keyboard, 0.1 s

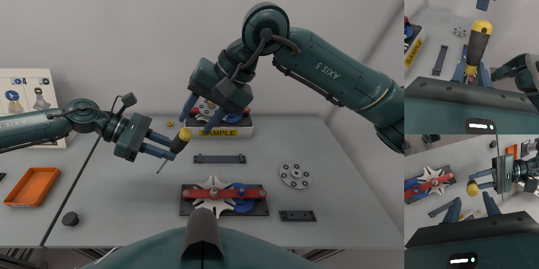R -13 265 297, -50 87 0, -87 -49 9, 50. L -76 359 293, 88 47 -8, -7 -4 -100, 27. Base. Head 0 46. Camera 570, 0 72 70, 100 0 0

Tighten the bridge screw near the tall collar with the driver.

R> f1 L> x27
